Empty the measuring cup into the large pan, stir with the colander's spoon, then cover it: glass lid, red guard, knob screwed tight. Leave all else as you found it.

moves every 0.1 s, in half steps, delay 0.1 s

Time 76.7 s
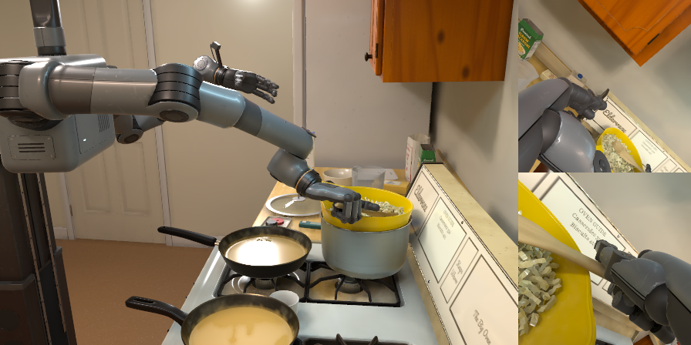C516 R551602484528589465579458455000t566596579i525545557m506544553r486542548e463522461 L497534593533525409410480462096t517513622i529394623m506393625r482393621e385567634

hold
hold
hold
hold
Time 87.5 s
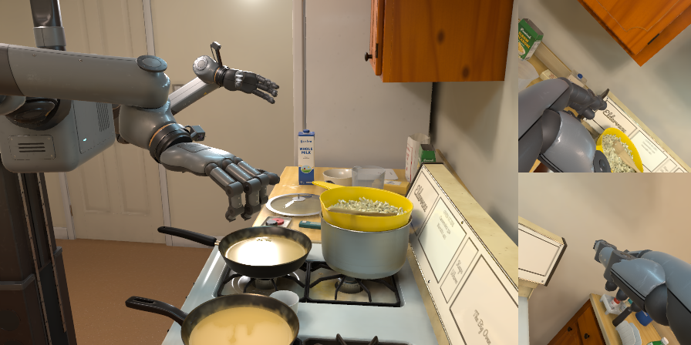C516 R492559399532591472568458440000t566595579i527581604m506585610r484579605e380501396 L497534593533525409410480462096t517513622i529394623m506393625r482393621e385567634

hold
R500506500e499512498 L500506500e500506500
R500518500e499526498 L500520500e500520500
R500534500e500536500 L500534500e500534500
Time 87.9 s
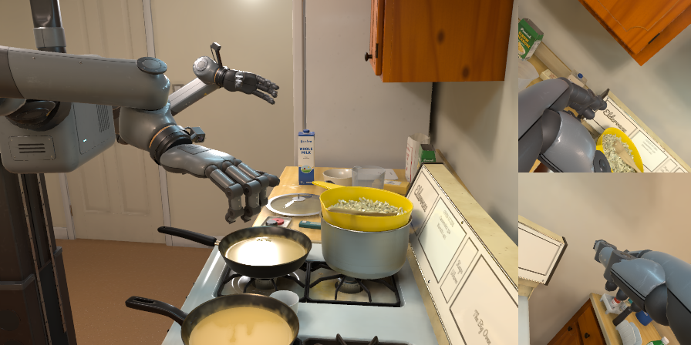C516 R492560399531591472568458440000t566595579i527581604m506585610r484579605e380502396 L497535593533525409410480462096t517513622i529394623m506393625r482393621e384568634

R500546500e503540500 L500546500e497544497
R500548500e504538499 L500550500e497544497
R500546500e504538499 L500546500e499542498
R500540500e503540500 L500538500e500540500
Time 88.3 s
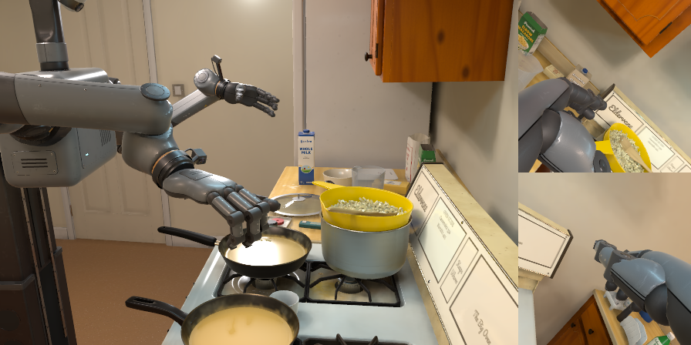C516 R492570399531591472568458440000t566595579i527581604m506585610r484579605e380510396 L497545593533525409410480462096t517513622i529394623m506393625r482393621e384576633

R500536500e500540500 L500534500e501538502
R499538498e500540500 L500538500e500538500
R500536500e500538500 L500538500e500538500
R500534500e500538500 L500536500e501538502
